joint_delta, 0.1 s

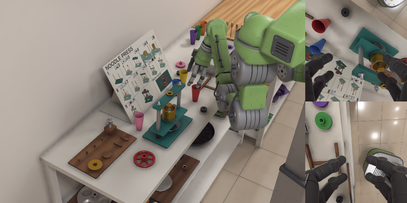R joints 16 -13 65 60 57 -145 -156, 478 -309 151, 0 0 -100, -95 -32 1, 34, tips 18 -25 147, 18 25 147, -18 25 147, -18 -25 147. L joints -31 -10 70 63 95 156 95, 486 33 234, 21 20 -96, -76 65 -3, 89, tips 19 55 147, 18 -50 147, -18 -51 147, -18 50 147. Torso joints 780. Base. Camera -518 1063 1216, 61 -49 -62, -62 -79 1

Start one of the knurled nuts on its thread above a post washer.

R500501500500500500500501t500500500i500500499m500500500r500500499 L496521447519582478470483t500492500i500512500m500511500r500488500 B500500500
